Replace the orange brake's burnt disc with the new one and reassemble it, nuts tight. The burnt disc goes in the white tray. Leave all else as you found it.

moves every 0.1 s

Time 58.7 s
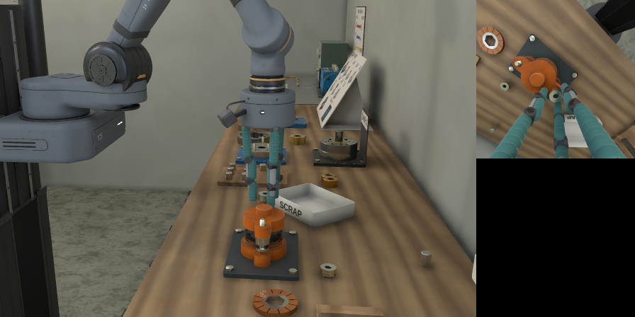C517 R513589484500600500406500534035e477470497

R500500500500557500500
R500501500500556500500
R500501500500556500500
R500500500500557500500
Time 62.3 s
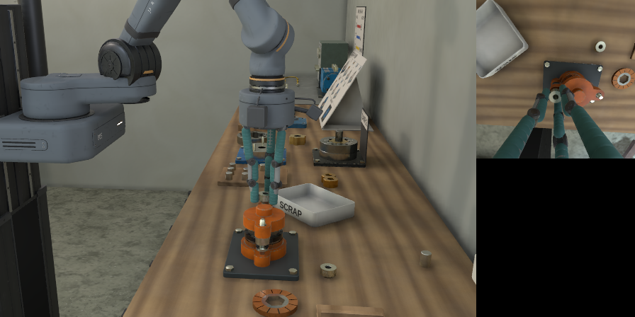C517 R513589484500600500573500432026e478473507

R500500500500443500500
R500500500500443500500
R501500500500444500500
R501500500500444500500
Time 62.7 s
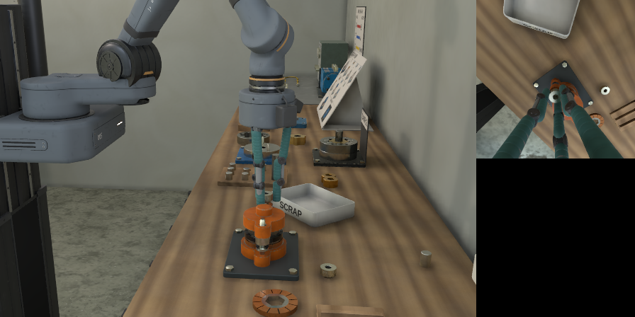C517 R513589484500600500599500512026e478472505

R501500500500443500500
R501500500500443500500
R501500500500444500500
R501500500500443500500
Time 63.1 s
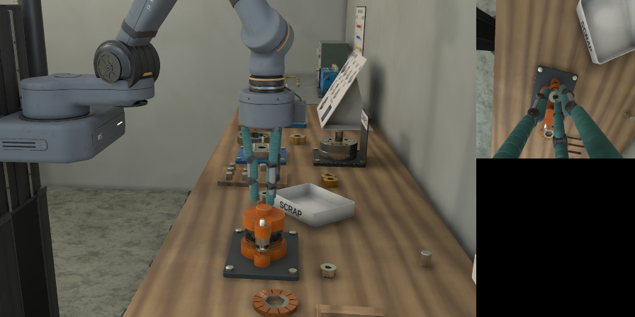C517 R513589484500600501555500583026e478471502

R501500500500443500500
R501500500500443500500
R501500500500443500500
R501500500500443500500
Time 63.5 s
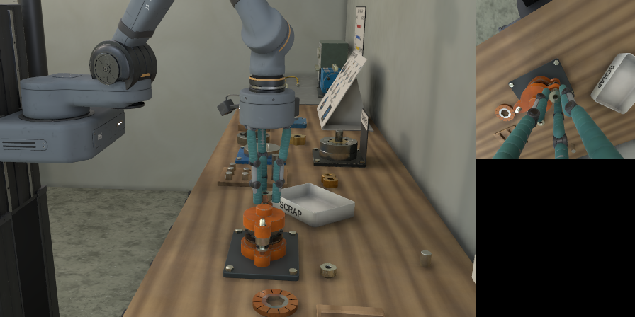C517 R513589484499600501471499596026e477470500

R501500500500443500500
R501500500500443500500
R501500500500443500500
R501500500500443500500
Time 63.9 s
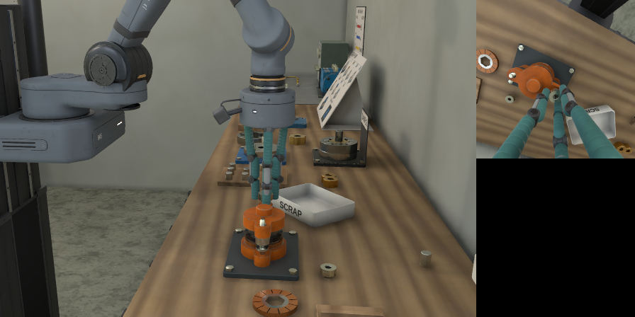C517 R512588484499600501408499539026e477470497

R501500500500444499500
R501500500500444499500e499499499
R501500500500443500500
R501500500500443499500
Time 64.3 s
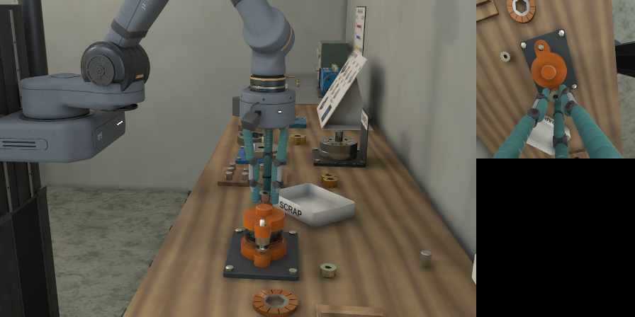C517 R512588484499600501411499455026e476470496

R501500500500447499500
R501500500500467500500
hold
hold
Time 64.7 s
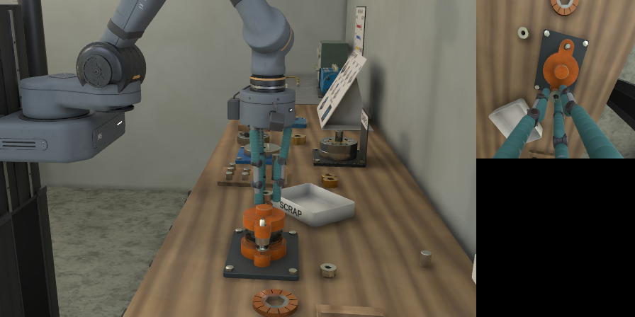C517 R512588484499600501435500424026e476470494

hold
R501500500500504499510
R501500500500511499509
R500500501500526500500
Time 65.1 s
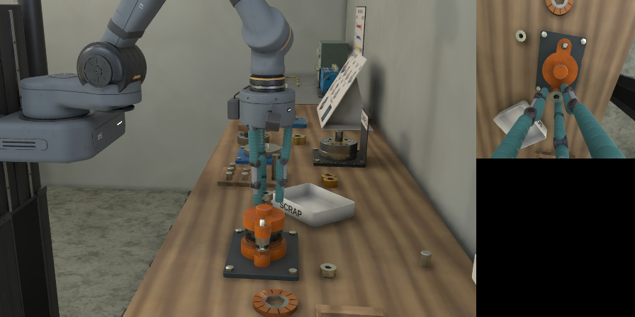C517 R513588484500600501426500433035e476470495

R499500500500541501500
R499500500500547500500
R500500500500548500500
R500500500500548500500
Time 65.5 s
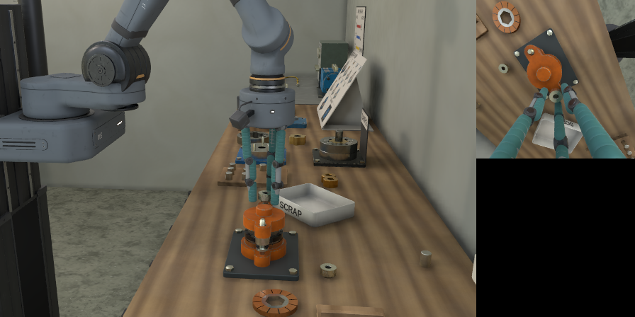C517 R513588484500600501400500497035e476470496

R500500500500547500500
R500500500500547500500
R499500500500544500500
R500500500500528500500
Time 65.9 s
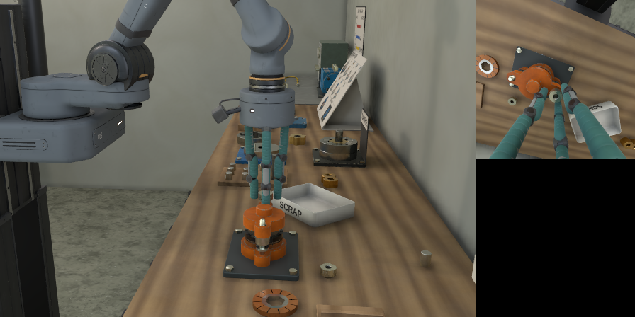C517 R513588484500600500420500560035e477470498

R500500500
hold
hold
R500500500500496500465
